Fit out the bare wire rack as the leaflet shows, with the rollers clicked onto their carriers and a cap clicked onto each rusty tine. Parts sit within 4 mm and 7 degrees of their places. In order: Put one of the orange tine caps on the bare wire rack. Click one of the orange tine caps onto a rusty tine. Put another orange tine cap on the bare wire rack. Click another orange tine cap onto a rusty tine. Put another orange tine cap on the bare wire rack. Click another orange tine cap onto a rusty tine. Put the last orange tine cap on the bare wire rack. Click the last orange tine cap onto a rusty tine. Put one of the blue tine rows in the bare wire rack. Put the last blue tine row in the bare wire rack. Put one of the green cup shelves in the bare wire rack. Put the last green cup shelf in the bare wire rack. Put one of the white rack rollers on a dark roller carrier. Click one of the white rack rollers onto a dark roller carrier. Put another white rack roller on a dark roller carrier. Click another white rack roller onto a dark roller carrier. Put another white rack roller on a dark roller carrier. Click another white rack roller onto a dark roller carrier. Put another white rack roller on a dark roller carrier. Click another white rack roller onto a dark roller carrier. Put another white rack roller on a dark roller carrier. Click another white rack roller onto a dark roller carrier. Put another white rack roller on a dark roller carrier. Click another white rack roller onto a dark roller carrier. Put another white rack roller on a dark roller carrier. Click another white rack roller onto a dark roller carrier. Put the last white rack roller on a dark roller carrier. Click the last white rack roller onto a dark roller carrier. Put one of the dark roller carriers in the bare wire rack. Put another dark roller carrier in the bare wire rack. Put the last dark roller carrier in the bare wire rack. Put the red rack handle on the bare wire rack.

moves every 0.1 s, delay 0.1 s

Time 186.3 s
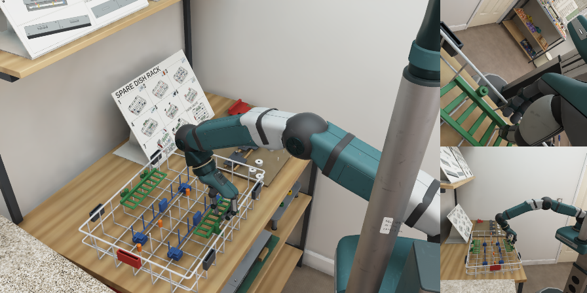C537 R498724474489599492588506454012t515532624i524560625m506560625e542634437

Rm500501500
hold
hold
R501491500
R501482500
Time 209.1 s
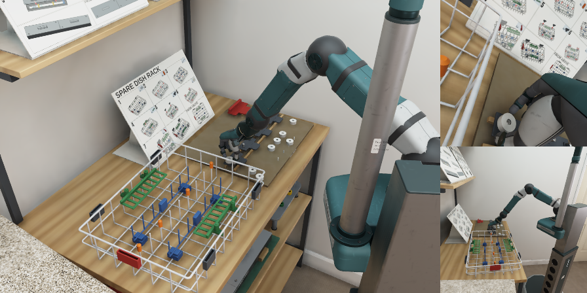C537 R506741560500600497436502577021t515522624i515572626m507543573e563618500

R509479506500502500500
R521483515500504500500
R532495523501506500500
R539502528501508500500
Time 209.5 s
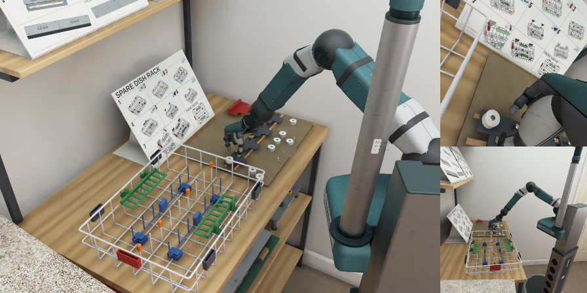C537 R512736563500600497439502580021t515522624i515572626m507543574e566614500

R542502527501508500500
R544502525501509500500
R544503524501509500500
R543503523501508500500
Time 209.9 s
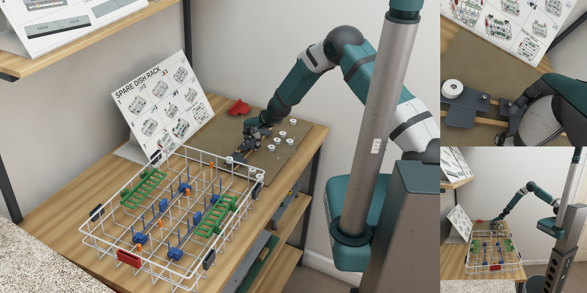C537 R528737574499600499449501586021t515522624i515572626m507543574e573614505

R542503520501507499500
R538502517501506499500
R531502513500505500500
R518501507500503500500
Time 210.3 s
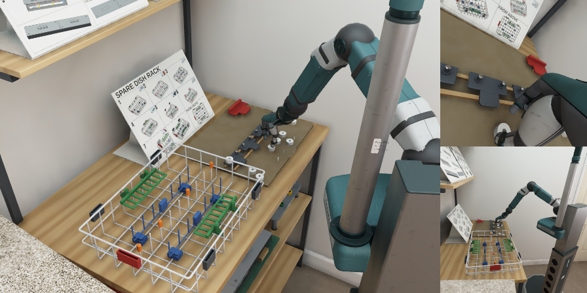C537 R544738582500600500458500591021t515522624i515572626m507543574e581614510

R508500503
hold
R501500500500500500500
R500501500
R497507500
